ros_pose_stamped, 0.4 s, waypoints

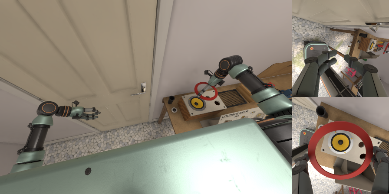R 413 -515 1101, -1 0 -100, 40 -92 0, 126, tips 0 -84 140, 12 83 141, -12 83 141. L 415 254 1059, 4 -67 -75, 14 -73 66, 17, tips 0 17 145, 12 -16 147, -12 -17 147. Base. Camera 119 -15 1670, 50 -11 -86, -21 -98 0
right_pose: {position: {x: 0.4131, y: -0.5152, z: 1.1011}, orientation: {x: -0.979, y: -0.203, z: 0.006, w: 0.001}}
right_gripper: {position: 0.1261}
right_thumb: {thumb_x: 0.0000, thumb_y: -0.0838, thumb_z: 0.1400}
right_index: {index_x: 0.0115, index_y: 0.0828, index_z: 0.1410}
right_middle: {middle_x: -0.0115, middle_y: 0.0832, middle_z: 0.1411}
left_pose: {position: {x: 0.4147, y: 0.2535, z: 1.0589}, orientation: {x: 0.931, y: 0.075, z: -0.005, w: 0.357}}
left_gripper: {position: 0.0167}
left_thumb: {thumb_x: 0.0000, thumb_y: 0.0173, thumb_z: 0.1450}
left_index: {index_x: 0.0115, index_y: -0.0165, index_z: 0.1468}
left_middle: {middle_x: -0.0115, middle_y: -0.0165, middle_z: 0.1468}
base: {forward: 0.0000, left: 0.0000, turn_left: 0.000}

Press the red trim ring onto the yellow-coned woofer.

right_pose: {position: {x: 0.4034, y: -0.5130, z: 1.0511}, orientation: {x: -0.979, y: -0.203, z: 0.005, w: 0.001}}
right_thumb: {thumb_x: 0.0000, thumb_y: -0.0714, thumb_z: 0.1453}
right_index: {index_x: 0.0115, index_y: 0.0741, index_z: 0.1453}
right_middle: {middle_x: -0.0115, middle_y: 0.0724, middle_z: 0.1455}
left_pose: {position: {x: 0.4158, y: 0.2536, z: 1.0589}, orientation: {x: 0.931, y: 0.077, z: -0.003, w: 0.357}}
left_gripper: {position: 0.0163}
left_thumb: {thumb_x: 0.0000, thumb_y: 0.0175, thumb_z: 0.1450}
left_index: {index_x: 0.0115, index_y: -0.0164, index_z: 0.1469}
left_middle: {middle_x: -0.0115, middle_y: -0.0164, middle_z: 0.1469}
base: {forward: 0.0002, left: 0.0000, turn_left: 0.000}
